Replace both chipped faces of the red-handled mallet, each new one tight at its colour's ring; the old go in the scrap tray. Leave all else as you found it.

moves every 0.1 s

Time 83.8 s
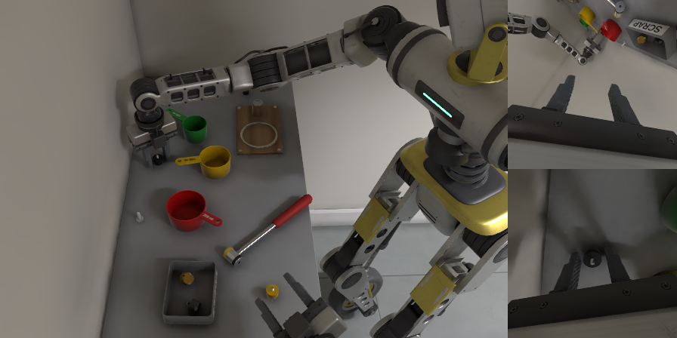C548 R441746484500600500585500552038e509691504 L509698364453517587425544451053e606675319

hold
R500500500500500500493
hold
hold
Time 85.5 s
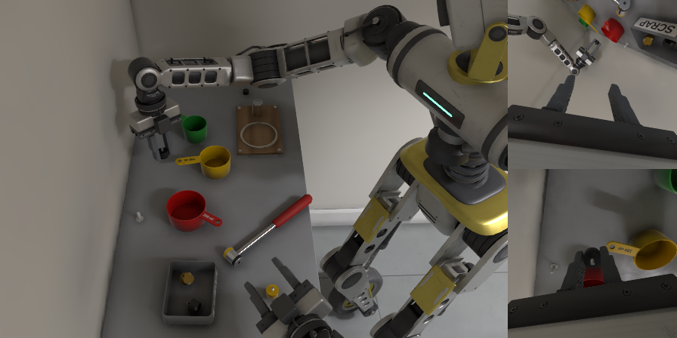C548 R449728469510597479577505563024e509690506 L504700373453517587425544451053e601676321

R531488445475485491500e503506498
R532487445474485492500e504507499
R532486446474487494500
R532486445473488495500
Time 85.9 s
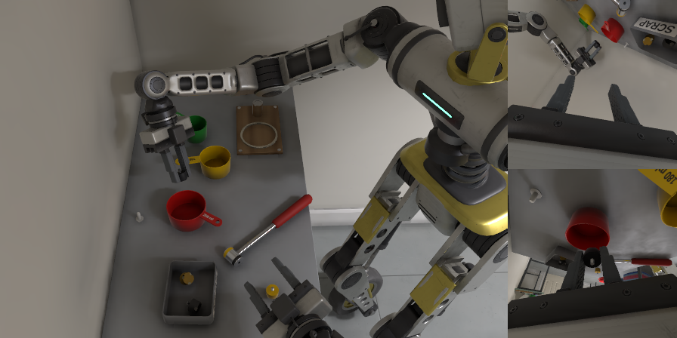C548 R463722445527581448564525573024e511694504 L504700373453517587425544451053e601677321

R532485445472488496500
R531485446472489497500
R531484447471490498500
R531484448471491499500
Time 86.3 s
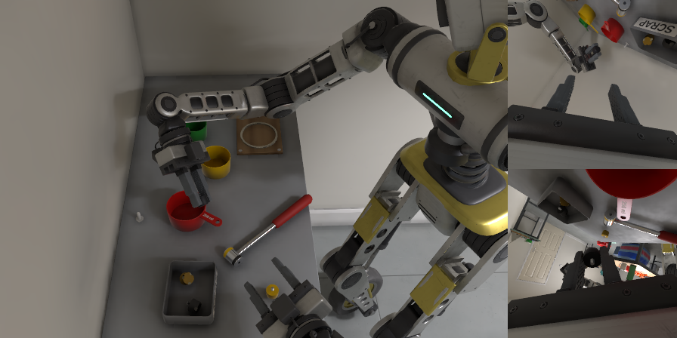C548 R477715421540552425554553566024e516703495 L504700373453517587425544451053e601677321

R530484448471493500500
R530483449471495500500
R530483449470496500500
R529483450470497501500
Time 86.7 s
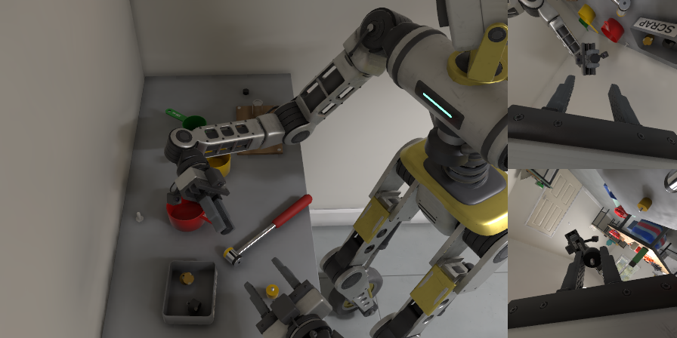C548 R490708399546515413549578540024e525712482 L504700373453517587425544451053e601677321

R528483452471499501500
R526484457473500501500e526508462
R519489468480500501500e520504469
R512493479488501501500
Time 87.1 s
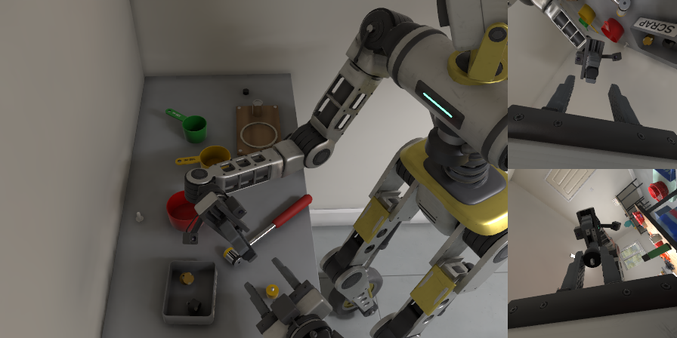C548 R499702382547485413547588511024e535716467 L504700373453517587425544451053e601676321

R506497490494501500500
R502499497498500500500
hold
hold
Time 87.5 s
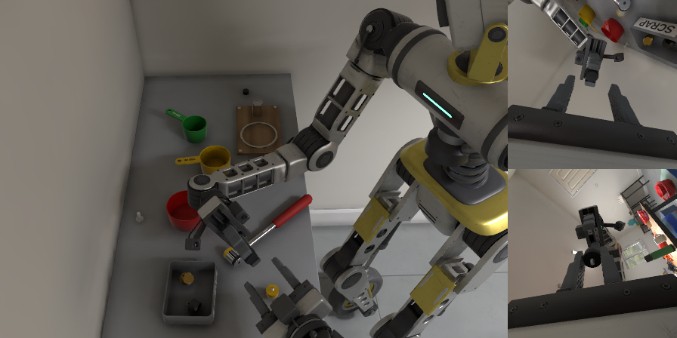C548 R500702380547482413547588507024e537716465 L504700373453517587425544451053e601677321

L498501504500501500496
L495501508500502500487
L492502514500502500500
L490503518500502500500
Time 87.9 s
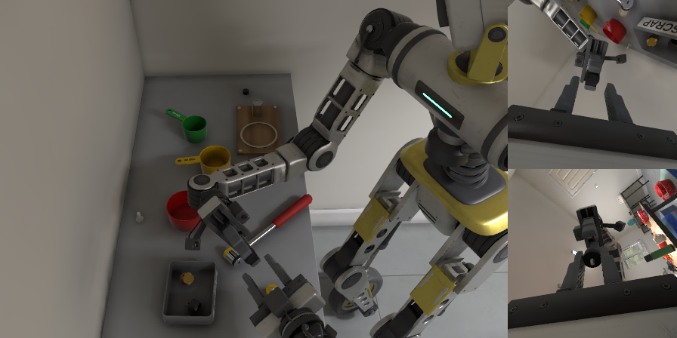C548 R500702380547483413547588507024e536716465 L502701377456517588424544453040e598677322

L490504518
L492503516
L495502511500500500500
L497501506500500500497
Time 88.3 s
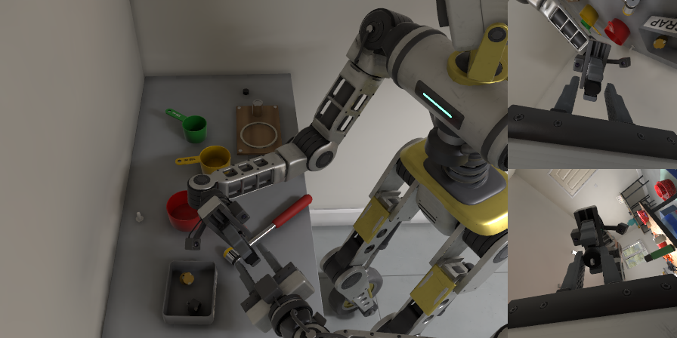C548 R500702380547483413547588507024e536716465 L499702383457517588423544454040e593679325

L498501502
hold
L500500500
L500500500500500500494
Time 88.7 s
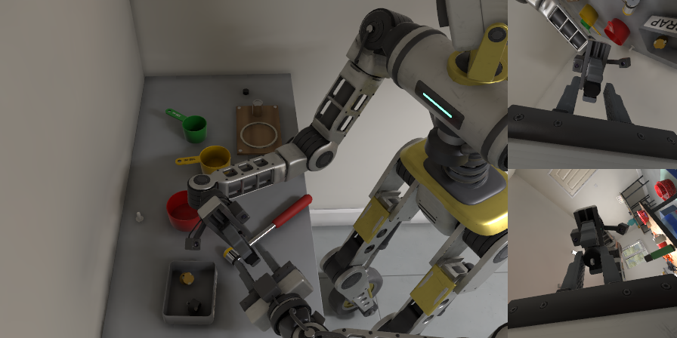C548 R500702380547483413547588507024e536716465 L499702384456517588423544454031e593679325

hold
hold
hold
L500500500500500500469
hold
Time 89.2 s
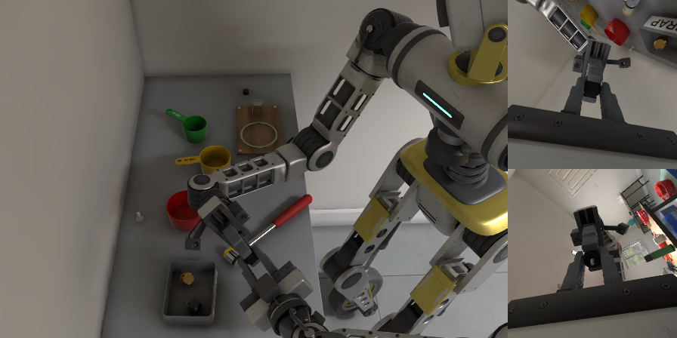C548 R500702380547483413547588507024e536716465 L499702384456517588423545454024e593679325

hold
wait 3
R500500500500500500515
hold
hold
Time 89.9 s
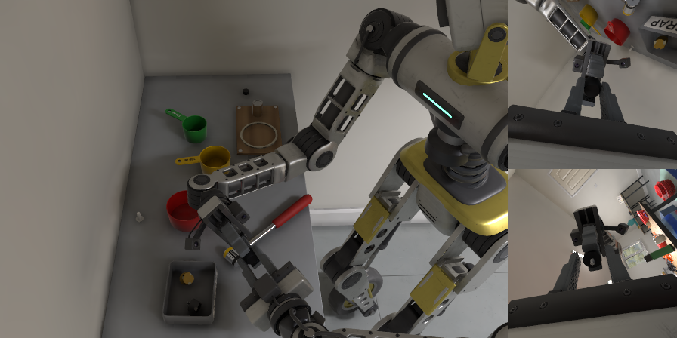C548 R500702380547483413547588507039e536716465 L499702384456517588423544454024e593679325

hold
R499501502 L501499499
R497501506 L502499496
R493503514501501501500 L504498492501500499500
R490507523502502504500 L506497487502500498500
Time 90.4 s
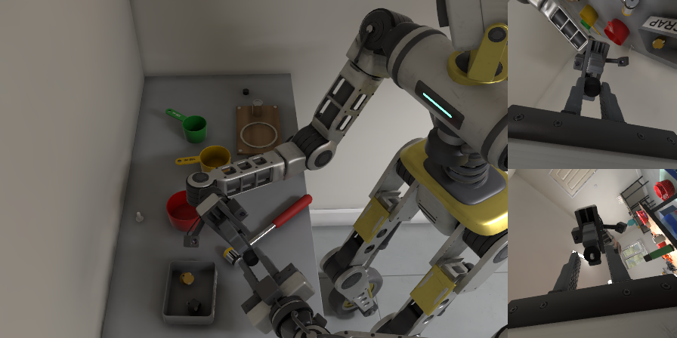C548 R499702383546483413546588508039e536716467 L499702382456517588424545454024e594679325

R491511527505504510505 L507498487505498490500
R496514524509507518500 L505499490510494479500
R502517521513509525505 L503499495515491469500e504487494
R505519519515509529500 L501499498519490461500e503483494
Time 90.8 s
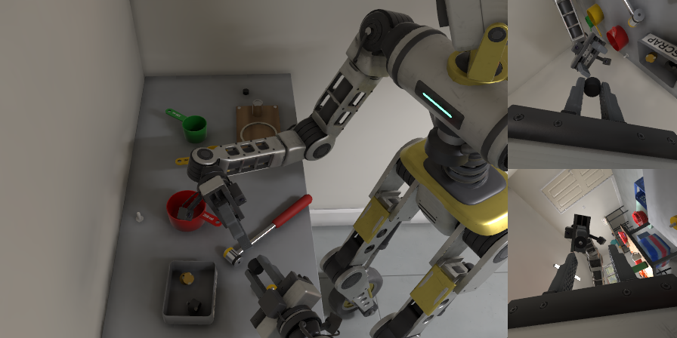C548 R497708394539506408524596516049e538720478 L502701377454517587444571457024e597675322

R506519519516508530505 L500499500522488457500
R506519519518506530500 L499500500524487456500
R506518519519503530505 L500500499524487457500
R506518520520501530500 L500501499524487457500
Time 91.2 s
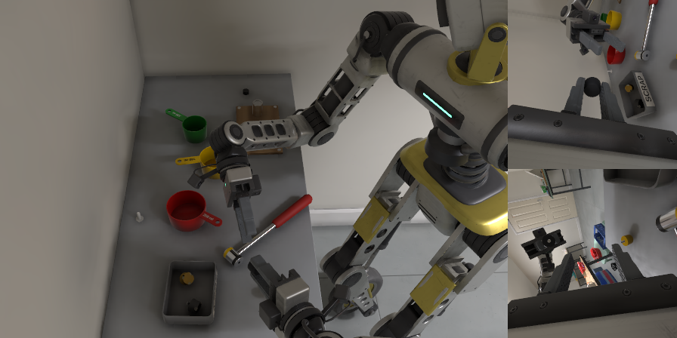C548 R499716402518544412483589541059e541721492 L502701377450519585508598483024e597670320

R506518521522500529505e499496523 L500500500525487457500e499484497
R505518522523499527500e496495519 L500500500526487457500
R505517522524497526504e492493516 L500500500526487458500
R505517523526495525500e488491512 L500500500527486458500
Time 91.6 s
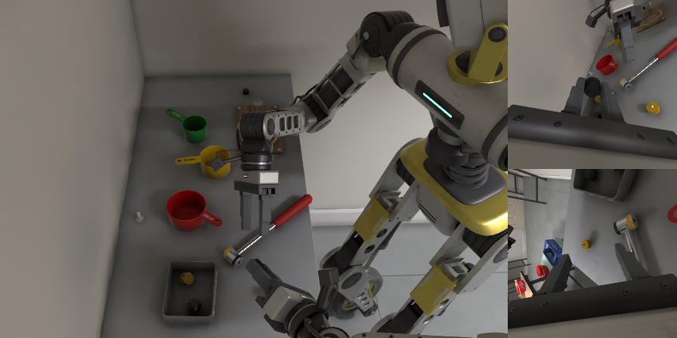C548 R502724412494574433450556566068e539719501 L501701377446520582565571525024e597663319

R505515523527494523505e486490507 L500500500527486459500
R505514523527494520500e485491502 L500500499527486459500
R504511519523495516500e487493499 L500500499528486459500
R502508513516496511500e491496498 L500500500529486460500
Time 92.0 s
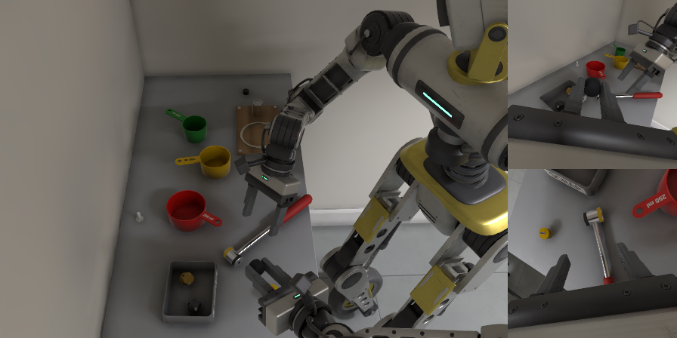C548 R504730421473589464434510574073e533715503 L502701377442522579581505558024e596657319

R501504508509497506500 L500500500530486461500
R501501503504499502500 L499500500530486461500
L499500500530485461500
L500500500530485461500
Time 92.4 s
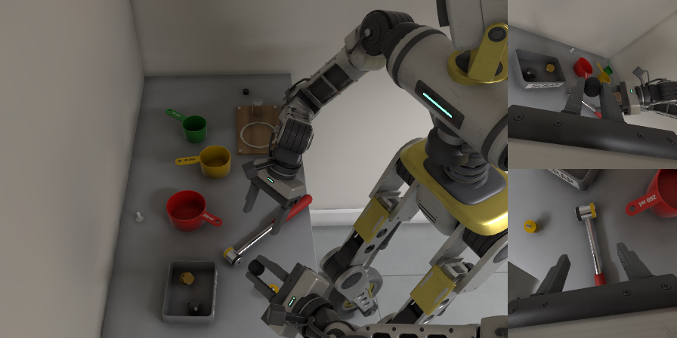C548 R505731423469591471432500573073e532715502 L501701377439523576549436559024e595651319

L500500499531485462500
L500500500531485462500e499492501
L500500500532485463500
R500500500 L500499500533484464500e501495500
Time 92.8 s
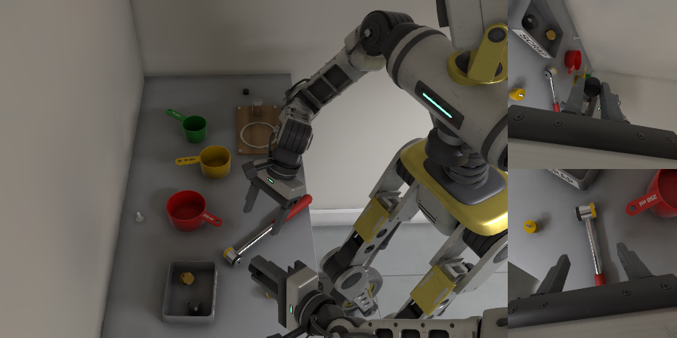C548 R505731423469591471432500573073e532715502 L501701377435524572490403524024e594647320

L500500499532484465500
L500500499531485466500
L500500500527488472500
L500500500519491480500
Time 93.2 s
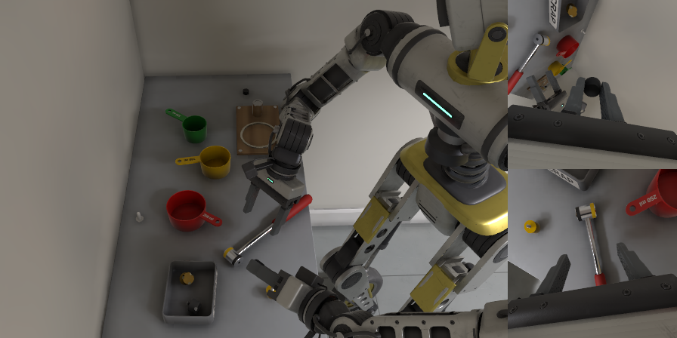C548 R505731423469591471432500573073e532715502 L501701376432525569445420475024e594644321

L500500500511495489500
L500500500504498496500
hold
L500500500500500500500
hold
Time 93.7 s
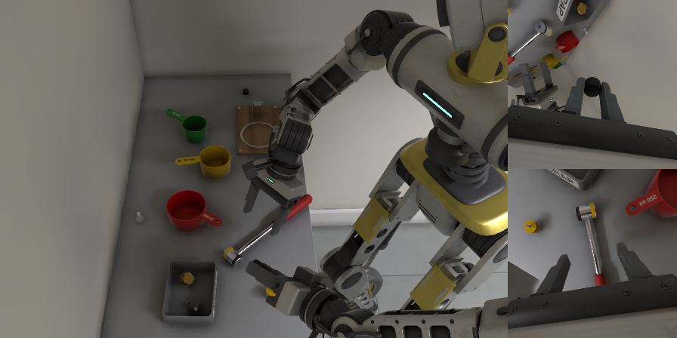C548 R505731423469591471432500573073e532715502 L501701376431526568438429465024e594643321

R499503499500500500488
R497508497
R495516495500500500468
R492523492
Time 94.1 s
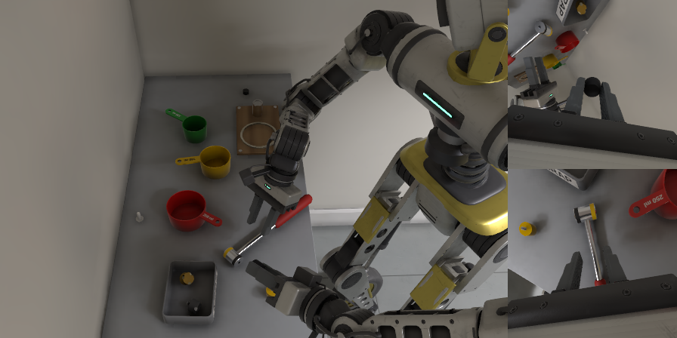C548 R503736422469591471432500573032e532715502 L501701376432526568439429465024e593643321

R491525491500500500490
R492522492
R494517495
R497511497
